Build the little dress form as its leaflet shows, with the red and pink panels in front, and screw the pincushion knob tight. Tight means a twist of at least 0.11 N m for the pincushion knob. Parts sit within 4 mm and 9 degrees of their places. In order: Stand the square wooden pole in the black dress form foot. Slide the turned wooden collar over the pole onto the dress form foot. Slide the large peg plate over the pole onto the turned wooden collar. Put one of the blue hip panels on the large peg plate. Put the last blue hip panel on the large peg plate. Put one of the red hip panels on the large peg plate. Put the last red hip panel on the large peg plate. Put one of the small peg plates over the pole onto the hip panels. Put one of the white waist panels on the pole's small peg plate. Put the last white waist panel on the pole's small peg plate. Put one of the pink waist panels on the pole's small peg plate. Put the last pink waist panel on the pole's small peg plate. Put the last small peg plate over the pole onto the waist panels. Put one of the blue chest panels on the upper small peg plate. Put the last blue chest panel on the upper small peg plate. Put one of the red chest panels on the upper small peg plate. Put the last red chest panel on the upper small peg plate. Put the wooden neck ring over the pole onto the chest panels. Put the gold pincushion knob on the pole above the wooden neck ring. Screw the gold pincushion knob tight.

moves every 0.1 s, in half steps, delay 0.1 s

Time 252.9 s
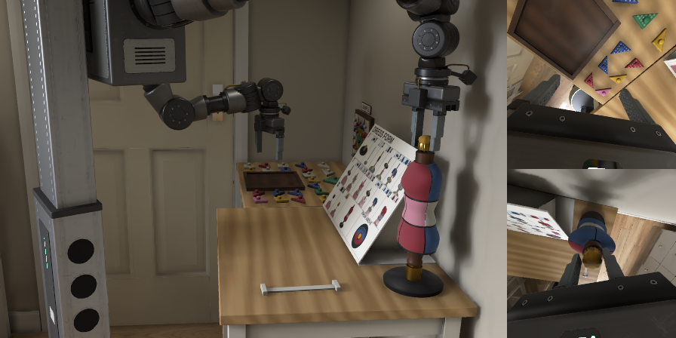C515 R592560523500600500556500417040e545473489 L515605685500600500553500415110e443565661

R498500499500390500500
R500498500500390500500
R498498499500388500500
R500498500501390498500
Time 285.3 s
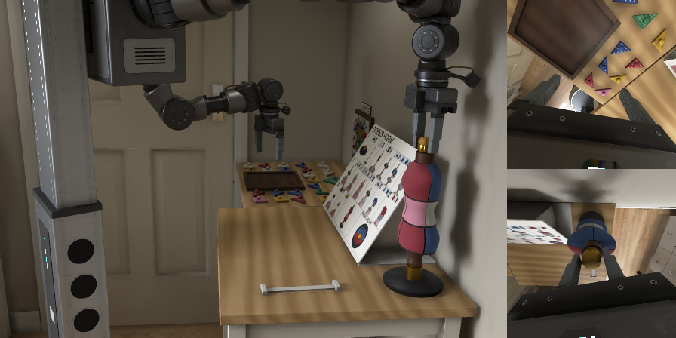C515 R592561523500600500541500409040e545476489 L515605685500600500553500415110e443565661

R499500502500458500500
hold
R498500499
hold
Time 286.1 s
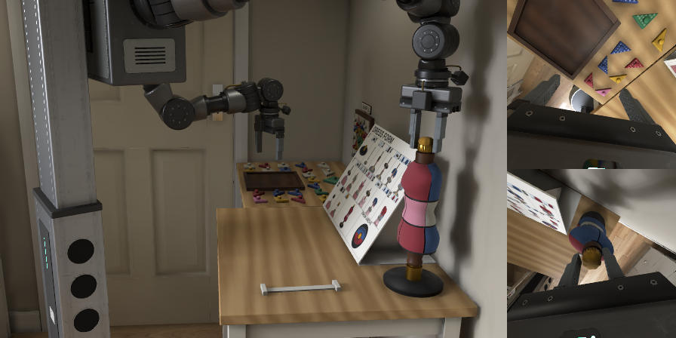C515 R592561523500600500569500428040e545474489 L515605685500600500553500415110e443565661

hold
hold
hold
hold
R499500502500518500495
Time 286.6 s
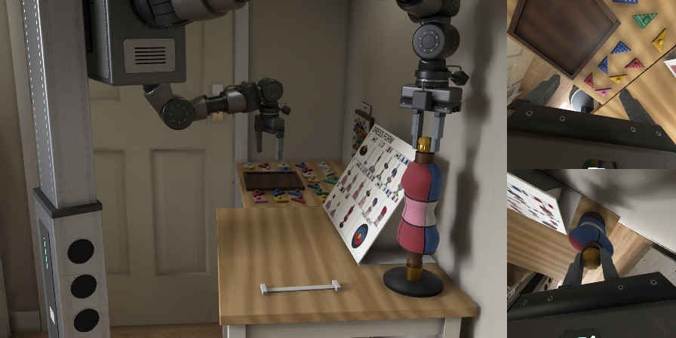C515 R592561523500600500569500428030e545474489 L515605685500600500553500415110e443565661

R499500502500540500500
R500500500500564500500
R500500500500576500500
R498500499500572500500
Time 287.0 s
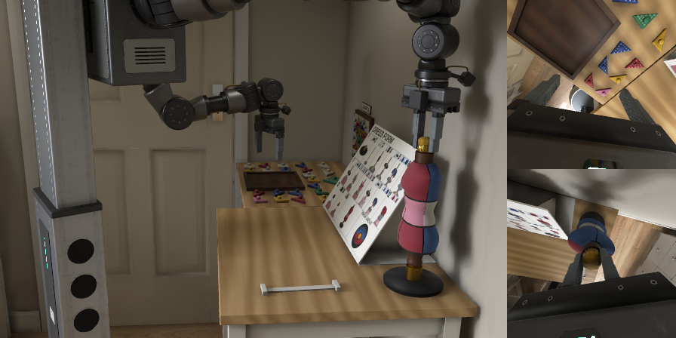C515 R592561523500600500538500408032e545475489 L515605685500600500553500415110e443565661

R497500501500556500500
R499498502500534500500
hold
hold
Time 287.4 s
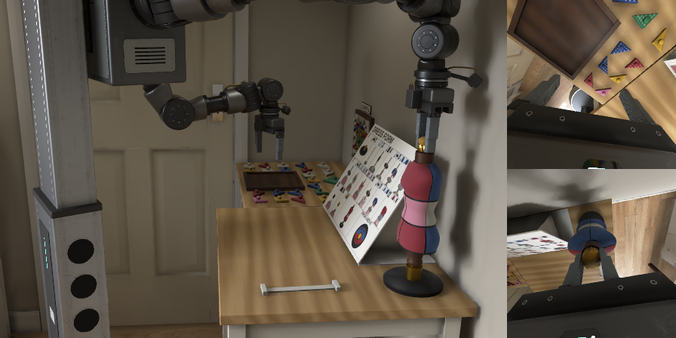C515 R592561523500600500512500401030e545476488 L515605685500600500553500415110e443565661

hold
hold
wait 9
R498498499500524500500
R498498499500546500500
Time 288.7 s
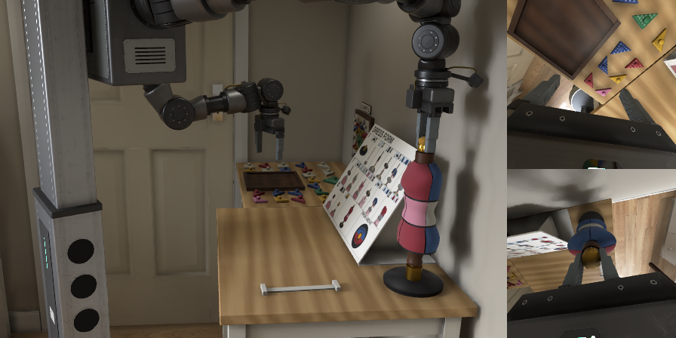C515 R592561523500600500512500401030e545476489 L515605685500600500553500415110e443565661

R500498500502560501500e500500500
R499498502500558500500
R499498502500540500500
hold
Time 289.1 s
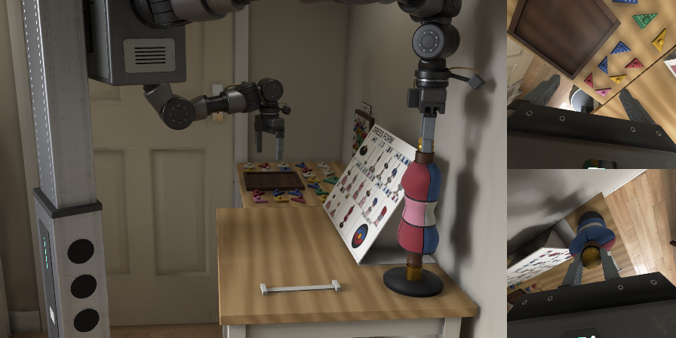C515 R592561523500600500473500404032e545477489 L515605685500600500553500415110e443565661

R500498500
hold
hold
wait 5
R499498502500498500500
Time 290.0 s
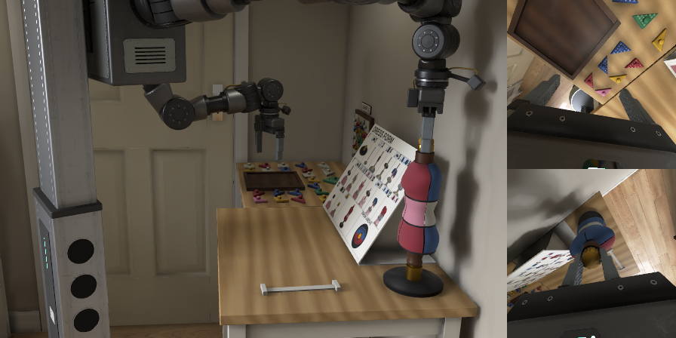C515 R592561523500600500472500404031e545477488 L515605685500600500553500415110e443565661

R499498502500492500500
R500498500500488500500
R500498500501486498500
hold
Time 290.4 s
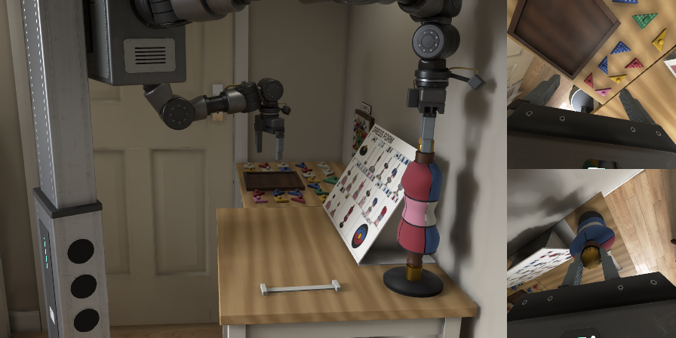C515 R592561523500600500478500403031e545477489 L515605685500600500553500415110e443565661

R499498502500496500500
hold
hold
hold
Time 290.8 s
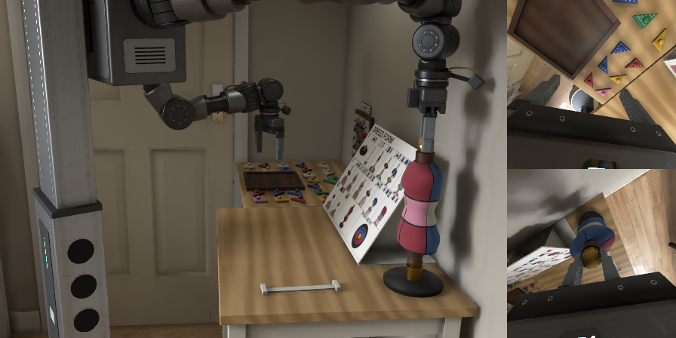C515 R592561523500600500481500402031e545477489 L515605685500600500553500415110e443565661

R498498499500500500514
R498498499500500500510
hold
hold
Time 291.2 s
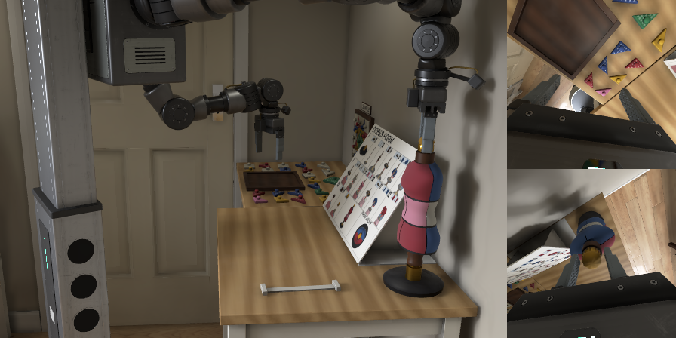C515 R592561523500600500481500402045e545477489 L515605685500600500553500415110e443565661

hold
hold
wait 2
R500484500e495484496
R497466501e495472498
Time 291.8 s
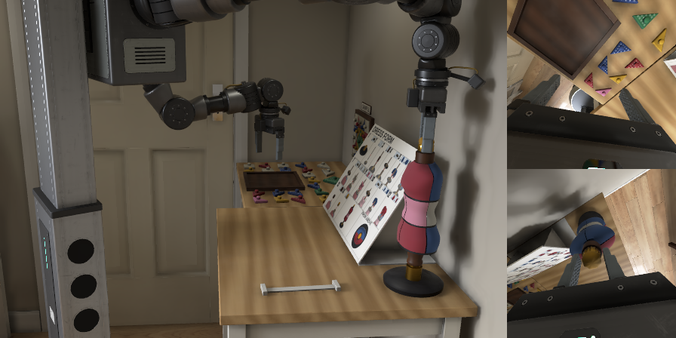C515 R592561523500600500481500402041e545477489 L515605685500600500553500415110e443565661

R487442499e486460487
R471430496500500500500e480460477
R440444488e465474451
R412470480e455488435
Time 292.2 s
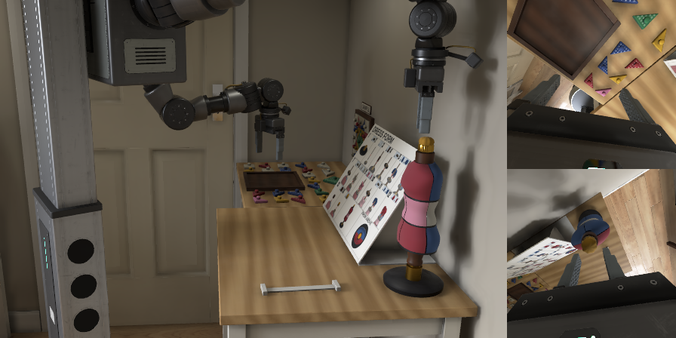C515 R588549523500600500481500402041e543470486 L515605685500600500553500415110e443565661

R407488477e454496437
R421492481e458494448
R444496488e471494467
R465496495e482494481
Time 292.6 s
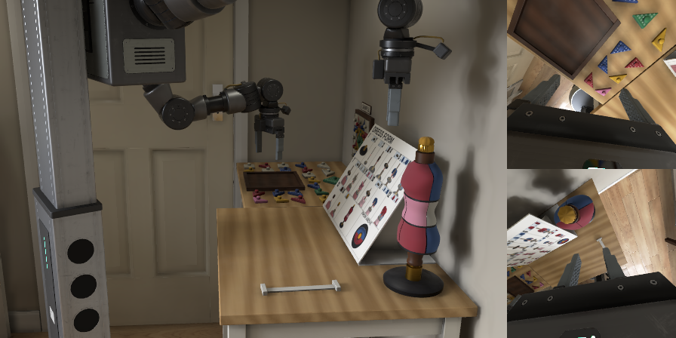C515 R571547519501600500481500402041e534468474 L515605685500600500553500415110e443565661

R479498497e491494491
R488498497e493496492
hold
R498500499
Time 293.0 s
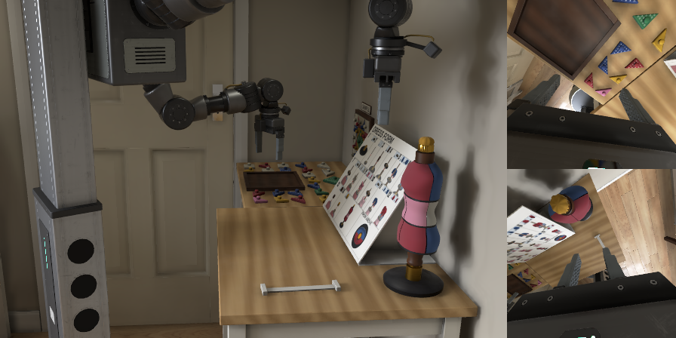C515 R567546518500600500481500402041e531467471 L515605685500600500553500415110e443565661

hold
hold
hold
hold
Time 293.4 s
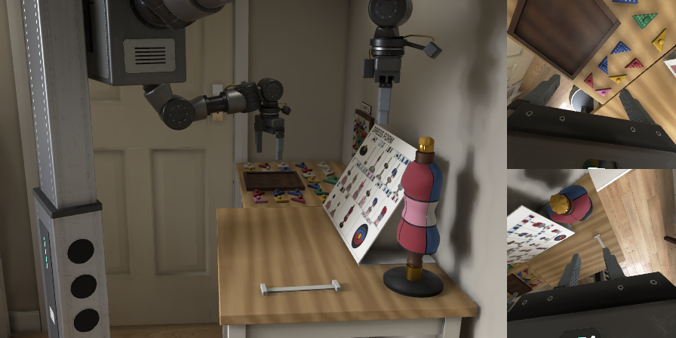C515 R567546518500600500481500402041e531467471 L515605685500600500553500415110e443565661

hold
hold
hold
hold
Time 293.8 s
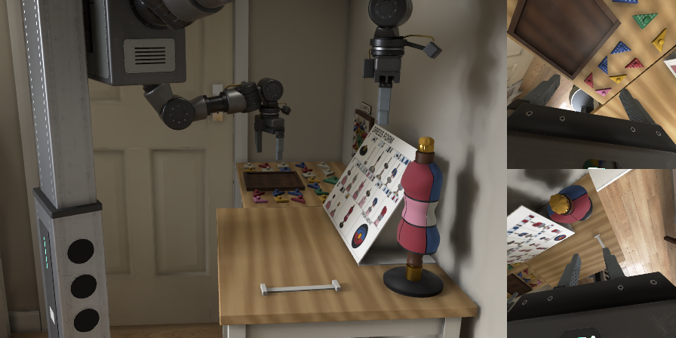C515 R567546518500600500481500402041e531467471 L515605685500600500553500415110e443565661

hold
hold
hold
hold
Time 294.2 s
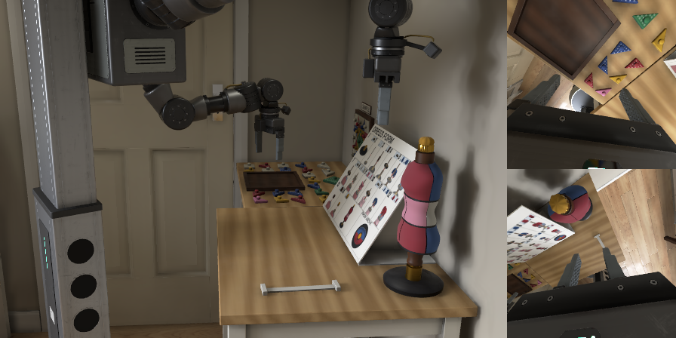C515 R567546518500600500481500402041e531467471 L515605685500600500553500415110e443565661

done
